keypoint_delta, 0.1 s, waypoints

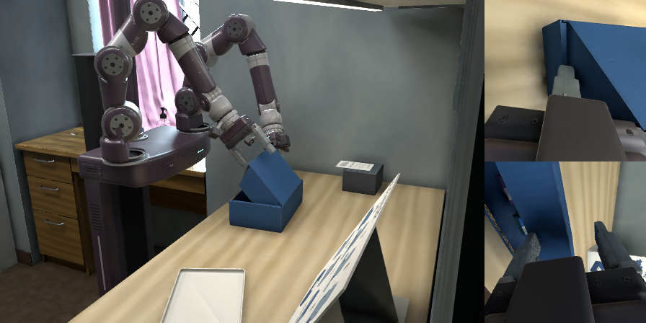R 43 363 1196, 62 74 -24, 69 -67 -27, 80. L 113 447 1320, 13 81 -58, -51 -45 -74, 0. Base. Camera 535, 0 30 96, 100 2 0

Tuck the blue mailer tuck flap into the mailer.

R493520503544456482456540516 L500506498498501500502504507 B501500500
